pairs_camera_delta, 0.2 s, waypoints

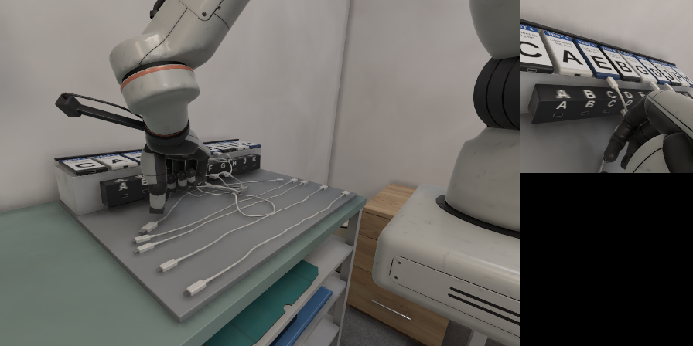R -198 67 516, -17 92 36, -7 -38 92, 4, tips 24 48 155, 26 85 156, 9 62 105, -14 57 93, -30 55 84. Base. Camera 254, 5 -96 -27

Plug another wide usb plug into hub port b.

position x=+0 y=+0 z=-2 rotation rx=+1.0 ry=-8.6 rz=-3.3 thumb thumb_x=+0 thumb_y=+0 thumb_z=+0 index index_x=-1 index_y=+0 index_z=+0 middle middle_x=+0 middle_y=+0 middle_z=+0 ring ring_x=+0 ring_y=+0 ring_z=+0 little little_x=+0 little_y=+0 little_z=+0 | base forward=+0 left=+0 turn_left=+0.0
